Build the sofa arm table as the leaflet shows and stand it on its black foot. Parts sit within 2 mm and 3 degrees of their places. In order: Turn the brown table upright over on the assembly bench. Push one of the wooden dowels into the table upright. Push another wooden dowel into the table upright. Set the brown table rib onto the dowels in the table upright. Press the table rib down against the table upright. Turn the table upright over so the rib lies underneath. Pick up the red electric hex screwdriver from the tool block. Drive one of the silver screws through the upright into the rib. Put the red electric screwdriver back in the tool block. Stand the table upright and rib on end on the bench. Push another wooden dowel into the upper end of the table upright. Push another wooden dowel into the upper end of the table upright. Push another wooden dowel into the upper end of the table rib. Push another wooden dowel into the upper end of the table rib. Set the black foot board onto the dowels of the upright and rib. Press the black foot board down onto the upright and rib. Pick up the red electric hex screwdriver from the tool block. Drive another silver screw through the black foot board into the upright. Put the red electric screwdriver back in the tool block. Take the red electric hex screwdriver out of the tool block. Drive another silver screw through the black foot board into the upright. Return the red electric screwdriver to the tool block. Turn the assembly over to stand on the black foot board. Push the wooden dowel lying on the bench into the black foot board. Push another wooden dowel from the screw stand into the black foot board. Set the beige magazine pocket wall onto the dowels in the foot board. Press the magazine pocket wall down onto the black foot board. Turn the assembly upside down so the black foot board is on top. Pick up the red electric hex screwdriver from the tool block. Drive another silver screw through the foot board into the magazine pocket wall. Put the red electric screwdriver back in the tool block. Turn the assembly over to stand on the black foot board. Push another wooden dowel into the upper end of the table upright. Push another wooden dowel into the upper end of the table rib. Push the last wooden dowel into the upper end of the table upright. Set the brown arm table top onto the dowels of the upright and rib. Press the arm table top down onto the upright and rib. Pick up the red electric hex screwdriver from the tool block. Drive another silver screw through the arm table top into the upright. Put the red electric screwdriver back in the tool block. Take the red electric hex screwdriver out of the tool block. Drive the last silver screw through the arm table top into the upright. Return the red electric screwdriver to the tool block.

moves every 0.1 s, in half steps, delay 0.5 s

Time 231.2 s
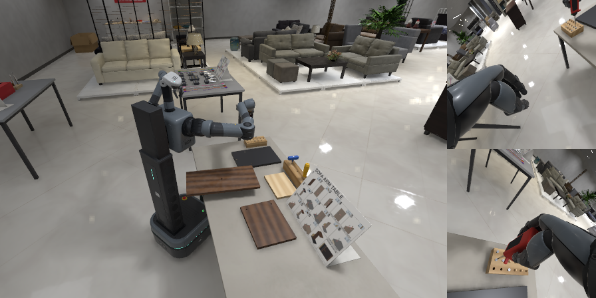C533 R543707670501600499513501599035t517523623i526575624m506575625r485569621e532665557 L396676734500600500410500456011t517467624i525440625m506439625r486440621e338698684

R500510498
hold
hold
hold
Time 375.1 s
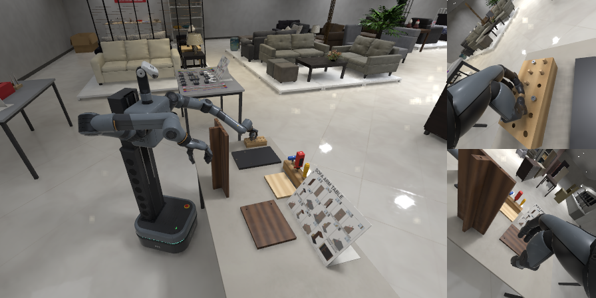C533 R469656471500600500593500537045t517516624i526578624m506578624r485578621e359605467 L559752675500600500448500415000t517464607i525445609m506456568r487459561e461671667

hold
hold
hold
L500494500
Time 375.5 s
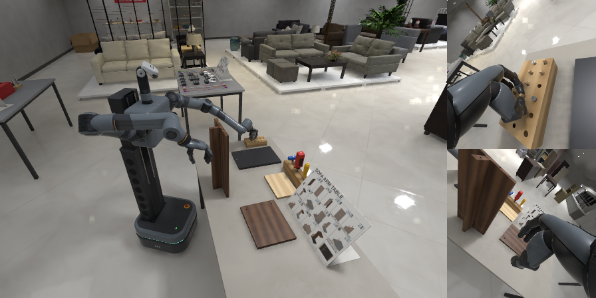C533 R469656471500600500593500537045t517516624i526578624m506578624r485578621e359605467 L559751675500600500448500415000t517464607i525445609m506456568r487459561e461670667

L500488500
L500482500
L500476500
L500468500
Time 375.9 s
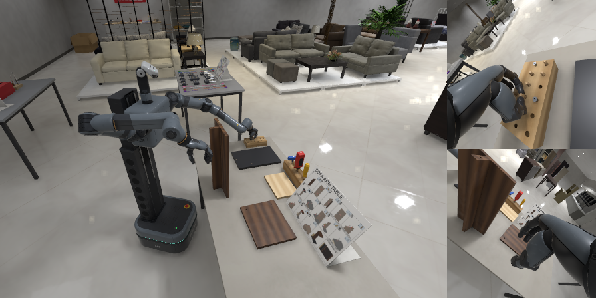C533 R469656471500600500593500537045t517516624i526578624m506578624r485578621e359605467 L559750675500600500448500415000t517464607i525445609m506456568r487459561e461670668

L497460495e497472518
L485450465500508500500e491460531
L471442433500518500500e480462540
L463440420499522502500e481466536
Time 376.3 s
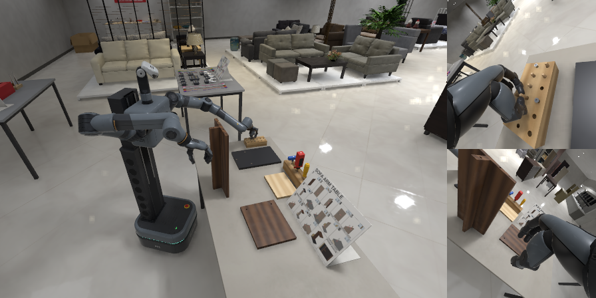C533 R469656471500600500593500537045t517516624i526578624m506578624r485578621e359605467 L559746675500600500448500415000t517464607i525445609m506456568r487459561e461668670

L461440418499522502500e486466527
L464440417499522502500t501498499i500503498
L466440415499522502500t501497499i500504498r500500499
L466440417499522502500m500500499
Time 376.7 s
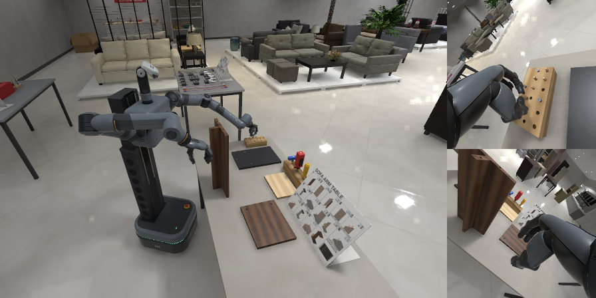C533 R469656471500600500593500537045t517516624i526578624m506578624r485578621e359605467 L556736667501600500442501418000t517464607i525445609m506456568r487459561e458661676

L464438417498522501500m500500498r500500498
L464438417498522501500r500499498
L466440417499522502500m500499498e505476497
L466440415500522500500e513476489
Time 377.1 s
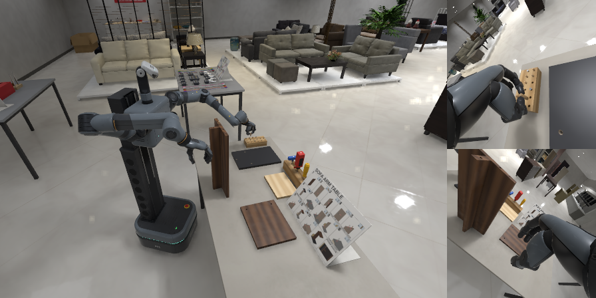C533 R469656471500600500593500537045t517516624i526578624m506578624r485578621e359605467 L549724651500600500431501428000t517464607i525445609m506456568r487459561e456655680

L464440417500522500500
L465440419499522502500
L466438417499522502500
L464440417499522502500
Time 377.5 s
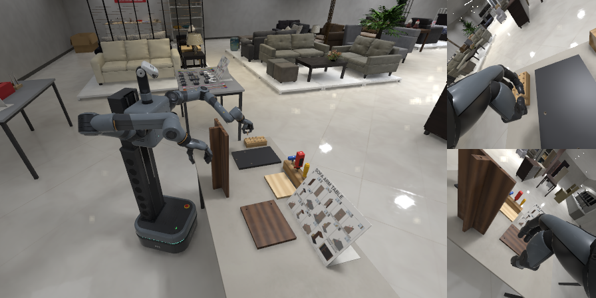C533 R469656471500600500593500537045t517516624i526578624m506578624r485578621e359605467 L540709631500600500419500442000t517464607i525446609m506456566r487458559e456649682

L464440417499522502500t501498499i500502499m500501501
L466438417500522500500m500501502r500501501e526482468
L466438417500522500500r500501502e527482464
L466440417500522500500m500500502e528482462
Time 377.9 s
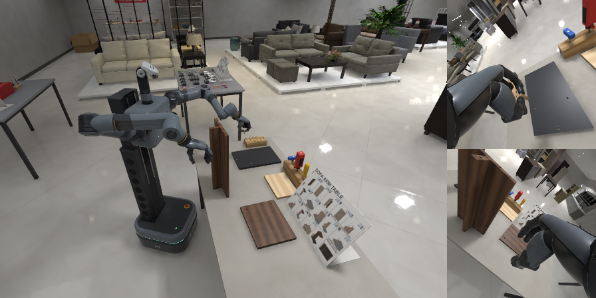C533 R469656471500600500593500537045t517516624i526578624m506578624r485578621e359606467 L532696613501600500410501456000t517464607i525446609m506455566r487458558e459646678

L464440417499522502500
L463440419499522502500
L465440419500522500500
L465438419500522500500
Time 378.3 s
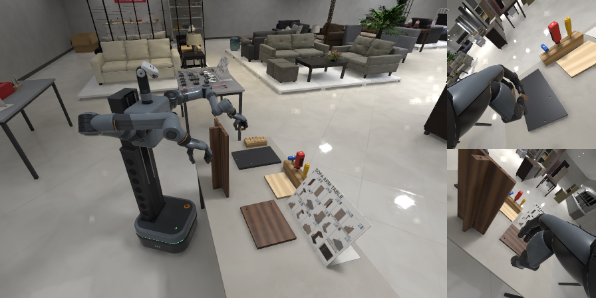C533 R469656471500600500593500537045t517516624i526578624m506578624r485578621e359605467 L524682594500600500404500472000t517464607i525446609m506456567r487458559e464643671

L465440419500522500500
L466440417500522500500e518470439
L466440417498522499500e514468437
L463440419498522499500e510468436
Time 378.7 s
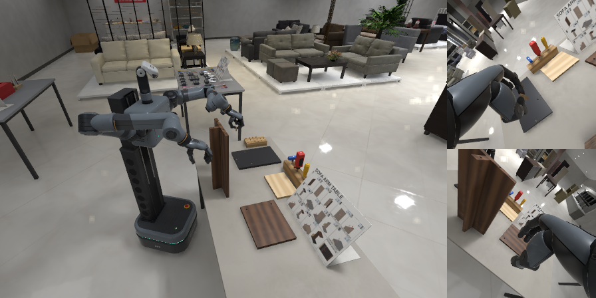C533 R469656471500600500593500537045t517516624i526578624m506578624r485578621e359605467 L517671578500600500401500486000t517464607i525446609m506456568r487459560e469640664

L463440419499520502500
L465440419500520500500
L465442421498522499500
L469462433498518499500
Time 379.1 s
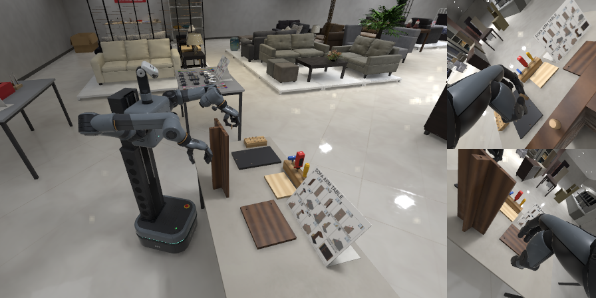C533 R469656471500600500593500537045t517516624i526578624m506578624r485578621e359605467 L510657560500600500400500503000t517464607i525446609m506456568r487459560e474635650

L477486450500514500500
L489498474
L498500493498502499500
hold
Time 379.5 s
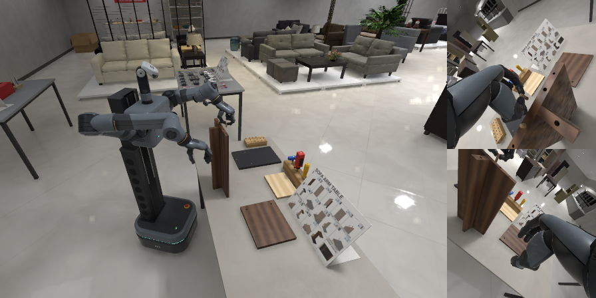C533 R469656471500600500593500537045t517516624i526578624m506578624r485578621e359605467 L501643540500600500402500521000t517464607i525446609m506456568r487459560e475626631

hold
L504508501
L506514502
L504514501
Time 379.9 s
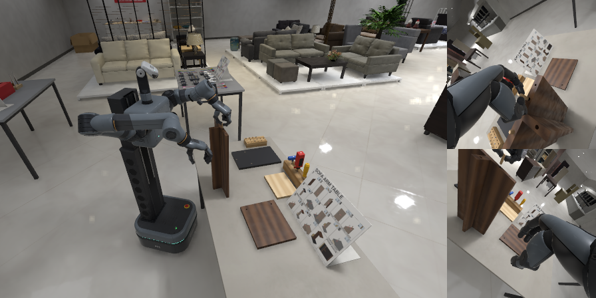C533 R469656471500600500593500537045t517516624i526578624m506578624r485578621e359605467 L498641532500600500404500528000t517464607i525446609m506456568r487459560e475625625

L502510501
L499508502
L498506501
L500504500
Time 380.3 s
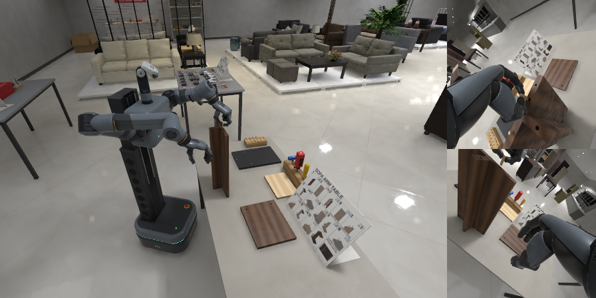C533 R469656471500600500593500537045t517516624i526578624m506578624r485578621e359605467 L498642533500600500404500528000t517464607i525446609m506456568r487459560e475626626

hold
L500502500
hold
hold
